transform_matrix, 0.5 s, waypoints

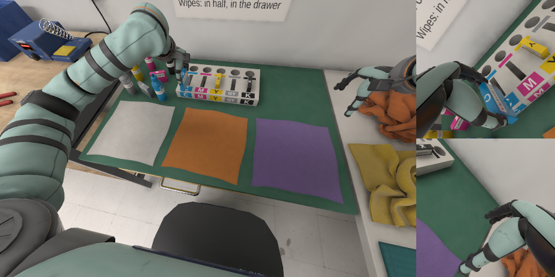R 520 -291 941, 0 0 -100, 100 0 0, 81, tips 13 -8 104, 18 86 105, 3 86 106. L 603 187 911, -1 0 -100, -100 3 1, 60, tips 13 -3 104, 17 -76 105, 4 -76 105. Base. Head 10 48. Camera 197 13 1240, 45 12 -89, 17 -98 -4
right matrix: -0.001 1.000 0.000 0.520 1.000 0.001 -0.004 -0.291 -0.004 0.000 -1.000 0.941; gripper: 0.081; thumb: 0.013 -0.008 0.104; index: 0.018 0.086 0.105; middle: 0.003 0.086 0.106
left matrix: -0.031 -0.999 -0.012 0.603 -1.000 0.031 0.002 0.187 -0.001 0.012 -1.000 0.911; gripper: 0.060; thumb: 0.013 -0.003 0.104; index: 0.017 -0.076 0.105; middle: 0.004 -0.076 0.105
base: 0.000 0.000 0.000
head: 0.174 0.839

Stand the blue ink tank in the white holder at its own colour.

right matrix: -0.001 1.000 -0.001 0.520 1.000 0.001 -0.005 -0.291 -0.005 -0.001 -1.000 0.942; gripper: 0.080; index: 0.018 0.086 0.106; middle: 0.003 0.086 0.105
left matrix: -0.029 -1.000 -0.003 0.666 -1.000 0.029 -0.003 0.188 0.003 0.003 -1.000 0.893; gripper: 0.046; thumb: 0.014 -0.018 0.104; index: 0.016 -0.067 0.105; middle: 0.005 -0.071 0.104
